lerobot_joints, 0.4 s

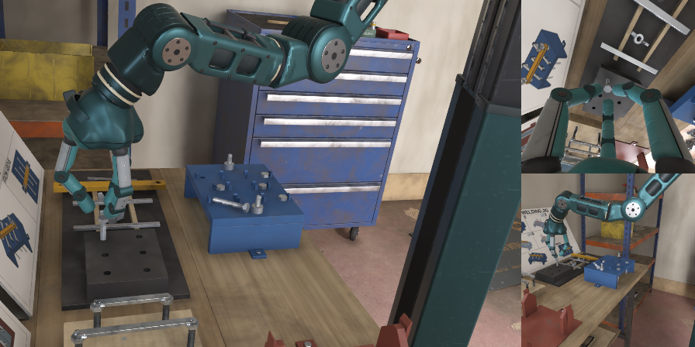R joints -47 33 69 -18 -66 -153, 471 374 91, 0 0 -100, -93 -37 0, 19, tips 0 -19 152, 15 8 152, -16 9 151. Torso joints 737. Base. Camera 213 987 442, 7 -91 -40, -98 -14 13
{"j1.pos": -47.0, "j2.pos": 32.5, "j3.pos": 69.2, "j4.pos": -17.7, "j5.pos": -65.7, "j6.pos": -152.6, "grip.pos": 13, "thumb_x.pos": 0.0, "thumb_y.pos": -18.7, "thumb_z.pos": 151.6, "index_x.pos": 14.6, "index_y.pos": 8.4, "index_z.pos": 151.8, "middle_x.pos": -15.5, "middle_y.pos": 9.0, "middle_z.pos": 151.3, "t1.pos": 737.5, "forward.pos": 0.0, "left.pos": 0.0, "turn_left.pos": 0.0}

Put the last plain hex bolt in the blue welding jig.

{"j1.pos": -46.9, "j2.pos": 32.2, "j3.pos": 66.0, "j4.pos": -18.0, "j5.pos": -62.0, "j6.pos": -151.7, "grip.pos": 15, "thumb_x.pos": 0.0, "thumb_y.pos": -19.4, "thumb_z.pos": 152.8, "index_x.pos": 16.7, "index_y.pos": 9.5, "index_z.pos": 152.7, "middle_x.pos": -16.4, "middle_y.pos": 9.9, "middle_z.pos": 152.5, "t1.pos": 737.5, "forward.pos": 0.0, "left.pos": 0.0, "turn_left.pos": 0.0}
